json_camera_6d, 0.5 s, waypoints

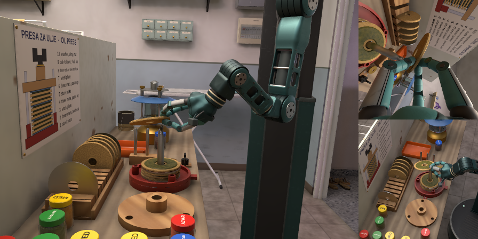R -41 -11 937, -88 20 43, -16 -98 12, 5, tips 0 -16 153, 7 4 151, -7 4 150. Base. Camera 374, 4 -98 -20
{"arm": {"position": [-0.041, -0.011, 0.937], "rotation": [-0.449, -0.035, -0.893, -0.160, -0.980, 0.119], "gripper": 0.005, "thumb": [0.000, -0.016, 0.153], "index": [0.007, 0.004, 0.151], "middle": [-0.007, 0.004, 0.150]}, "base": [0.000, 0.000, 0.000]}

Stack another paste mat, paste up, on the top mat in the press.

{"arm": {"position": [-0.006, -0.005, 0.953], "rotation": [-0.405, 0.160, -0.900, -0.152, -0.983, -0.106], "gripper": 0.000, "thumb": [0.001, 0.005, 0.141], "index": [0.001, -0.008, 0.144], "middle": [0.000, -0.007, 0.144]}, "base": [0.000, 0.000, 0.000]}
